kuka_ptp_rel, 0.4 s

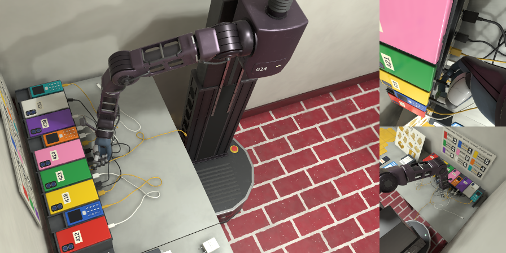R joints -29 76 -64 71 -77 -53 6, 164 -599 99, 92 -39 -2, -4 -3 -100, 0, tips 15 33 90, 15 48 92, 6 37 53, -9 36 47, -18 35 43. Torso joints 839. Base. Camera 826 -642 1450, -47 27 -84, 31 94 12

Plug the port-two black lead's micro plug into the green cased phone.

PTP_REL {A1 0.28, A2 -0.03, A3 -0.12, A4 -1.32, A5 -1.42, A6 0.64, A7 2.17}
GRIP(0.2)
